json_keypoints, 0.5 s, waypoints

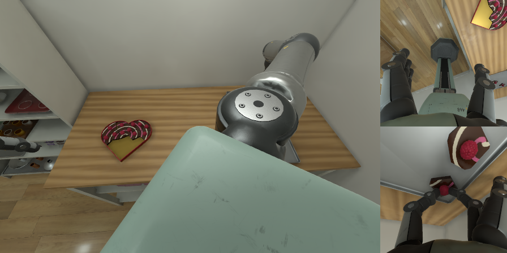R 40 -908 834, -12 -20 -97, 87 -49 -1, 14, tips 0 -15 145, 23 96 135, 0 17 146, -23 95 136. L 408 47 1225, 0 0 -100, 0 -100 0, 126, tips 0 76 145, 23 -74 147, 0 -74 147, -23 -74 147. Base. Head -60 54. Camera 89 -67 1464, 29 -50 -81, -87 -50 0
{"right": {"points": [55.1, -884.9, 950.4, 25.2, -900.0, 833.9, 55.2, -916.7, 833.5], "thumb": [0.0, -15.3, 145.0], "index": [23.0, 95.9, 134.8], "middle": [0.0, 16.6, 146.3], "ring": [-23.0, 94.9, 135.8]}, "left": {"points": [408.6, 47.0, 1345.1, 408.2, -25.8, 1225.0, 408.1, 120.3, 1225.3], "thumb": [0.0, 75.7, 144.9], "index": [23.0, -74.0, 146.6], "middle": [0.0, -74.0, 146.6], "ring": [-23.0, -74.0, 146.6]}, "base": [0.0, 0.0, 0.000], "head": [-1.050, 0.949]}

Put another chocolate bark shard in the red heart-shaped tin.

{"right": {"points": [72.9, -844.8, 993.0, 54.9, -868.0, 876.2, 74.2, -873.2, 876.0], "thumb": [0.0, -10.3, 143.0], "index": [23.0, 93.5, 136.6], "middle": [0.0, 8.7, 143.7], "ring": [-23.0, 93.4, 136.3]}, "left": {"points": [408.5, 47.7, 1345.3, 408.0, -25.3, 1225.3, 408.0, 120.8, 1225.4]}, "base": [0.0, -0.1, 0.000], "head": [-1.047, 0.949]}
